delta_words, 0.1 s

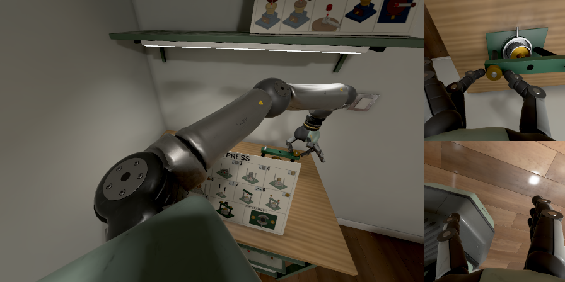R 199 1123 -373, 14 99 -6, 12 -7 -99, 126, tips 0 -75 145, 23 74 147, 0 74 147, -23 74 147. L 412 487 484, 1 100 0, -90 1 44, 34, tips 0 27 145, 23 -102 129, 0 -25 147, -23 -100 131. Base. Head 58 41. Camera 1499, 0 65 76, 100 0 0

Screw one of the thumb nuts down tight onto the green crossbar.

R right 0 tipaway 0t500500500i500500500m500500500r500500500 L right 0 ccw 20 close 1t500500500i500500500m500500500r500497497 E499500
